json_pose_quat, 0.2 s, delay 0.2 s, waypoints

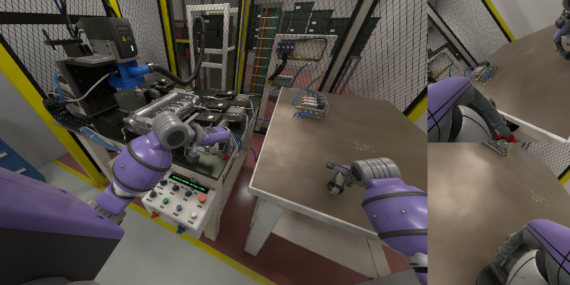R 605 -244 941, 0 0 -100, 96 -28 0, 48, tips 15 15 124, 24 77 126, 6 79 125, -10 40 61. L 442 165 1086, 26 -14 -95, -84 46 -30, 0, tips 15 -41 122, 24 -56 125, 6 -57 124, -10 -43 56. Base. Head 26 39. Camera 97 37 1433, 70 34 -63, 43 -90 0
{"right": {"position": [0.605, -0.244, 0.941], "rotation": [0.002, 0.800, 0.600, 0.001], "gripper": 0.048, "thumb": [0.015, 0.015, 0.124], "index": [0.024, 0.077, 0.126], "middle": [0.006, 0.079, 0.125], "ring": [-0.010, 0.040, 0.061]}, "left": {"position": [0.442, 0.165, 1.086], "rotation": [0.078, -0.503, 0.851, -0.130], "gripper": 0.000, "thumb": [0.015, -0.041, 0.122], "index": [0.024, -0.056, 0.125], "middle": [0.006, -0.057, 0.124], "ring": [-0.010, -0.043, 0.056]}, "base": [0.000, 0.000, 0.000], "head": [0.449, 0.680]}

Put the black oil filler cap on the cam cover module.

{"right": {"position": [0.605, -0.245, 0.994], "rotation": [0.002, 0.797, 0.604, 0.005], "gripper": 0.034, "thumb": [0.016, 0.028, 0.122], "index": [0.024, 0.071, 0.125], "middle": [0.006, 0.073, 0.123], "ring": [-0.010, 0.042, 0.057]}, "left": {"position": [0.443, 0.165, 1.086], "thumb": [0.016, -0.047, 0.120], "index": [0.022, -0.052, 0.122], "middle": [0.006, -0.053, 0.122], "ring": [-0.010, -0.042, 0.056]}, "base": [0.000, 0.000, 0.001]}
